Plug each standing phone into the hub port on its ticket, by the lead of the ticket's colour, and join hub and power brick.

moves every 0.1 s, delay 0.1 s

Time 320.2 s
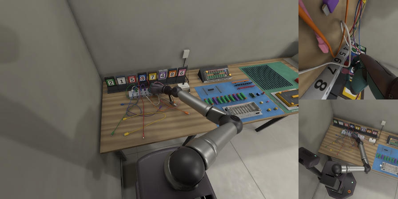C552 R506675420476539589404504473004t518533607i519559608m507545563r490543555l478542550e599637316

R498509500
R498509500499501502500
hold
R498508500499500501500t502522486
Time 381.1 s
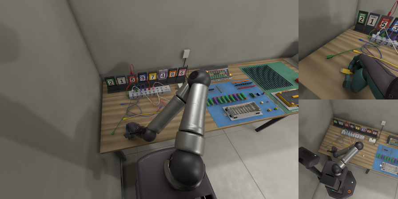C552 R462690327456588485468500595006t518532606i518562608m507544574r490540566l478539560e554593349

R501502499t500501499i500497498r500500499
Rt501510494i502490493m500500498r500500497l501501498
Rt502518490i504483489m500500497
Rt502519489i504481488m500500497r500500497l501500497
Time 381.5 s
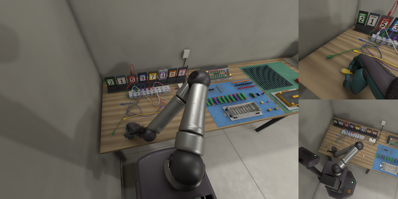C552 R462690327456588485468500595004t518533605i518560607m507544573r490541564l479539559e554593349

Rt502521488i504479488m500500497r500500497l501500497
Rm500500497
Ri504479487m500500497r500500497l500500498
R500502498500500500500m500500497l500500498
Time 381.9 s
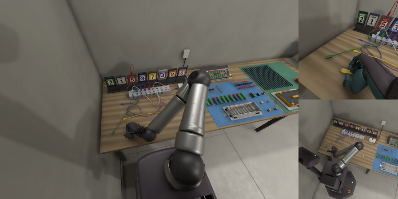C552 R462690327456588485468500595004t519533606i519559608m507544568r490540561l479540555e554593349

Rt502522486m500500497r500501497l500500498
hold
Rm500500497r500501498l500501498
R500502499
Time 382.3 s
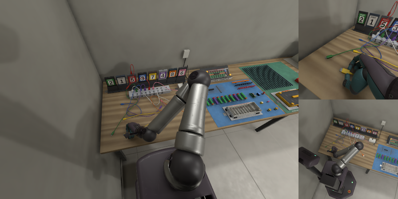C552 R462690327456588485468500595004t519533606i519560608m507544565r490541558l479540553e554593349

R500499499500500500500
Rm500501499r500501499l500501499
R500497499
R501493499500499499500
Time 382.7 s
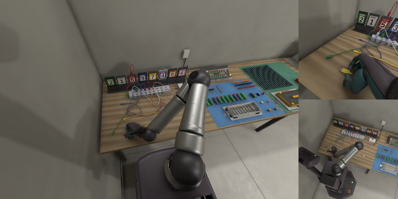C552 R462690327456588485468500595004t519533606i518560608m507545563r490542557l478541551e554593349

R502487499500497498500t501520488i504480487r500501499
R504483499500494496500t500516491i503484490m500501499l500501499
R507480499500490494500t499511493i502488493m500501498r499501498
R510482500500486491500t500510494i502490494m500500499
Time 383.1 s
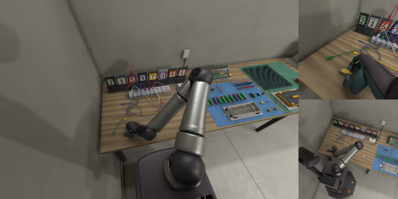C552 R463686327459590484465501594004t518533607i519559608m507545562r490543556l478542551e554587348

R512484500500483489500r500501500
R513486500499481487500t500509495i502489494m500500501
R514486500499480487500
R516486501499479487500
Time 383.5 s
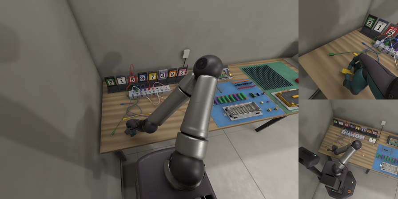C552 R467682327473594477449506586005t518533606i518560608m507545562r490544555l478542550e552568339

R517486501500478487500
R519485501499477488500
R521485501499477489500
R525483502498476491500
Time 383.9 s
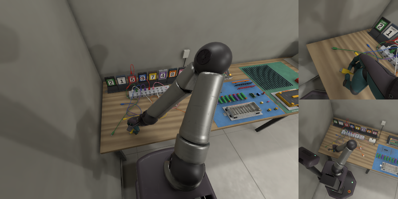C552 R473678327492596472432515571005t518533606i518560608m507546562r490544555l478542550e544550326

R529482503498476492500
R534482504499476494500
R539482505500476495500
R544482508502476497500e523489474
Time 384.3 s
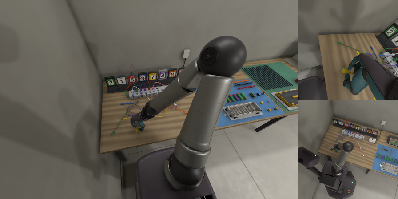C552 R483672328508595471417522551005t518533606i518560608m507546562r490544555l478542550e541541314

R549482511504476499500e529492474
R553483515507477501500e536495472
R556484519510479503500
R557485523514482504500
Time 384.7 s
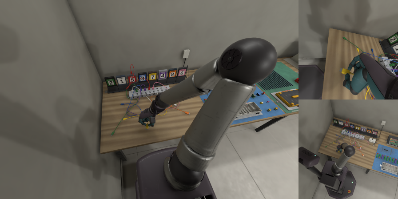C552 R500666333515597480406521528005t518533606i518560608m507546562r490544555l478542550e553538304

R557485527517485505500r500499500
R553486530520489506500
R549487533522492506500
R544488536524495506500
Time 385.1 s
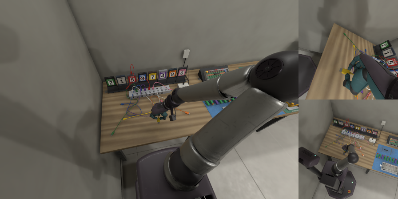C552 R515663341512599499402512518005t518533606i518560608m507546562r490543556l478542550e564539296

R540489538525496506500
R534490540525497505500
R529491541525498505500
R524492543525498504500
